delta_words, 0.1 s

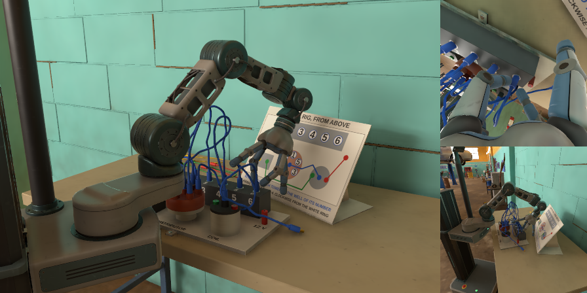R 104 427 1168, -45 83 -34, 56 -3 -83, 21, tips 0 -19 156, 109 0 150, 0 21 157, -110 0 149. Base. Camera 529, -1 27 96, 100 2 0

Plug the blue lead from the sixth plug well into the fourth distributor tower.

R right 14 up 24 away 5 tipaway 2 tipright 2 open 3t500498501i512500490m500501500r488500490 B500500500
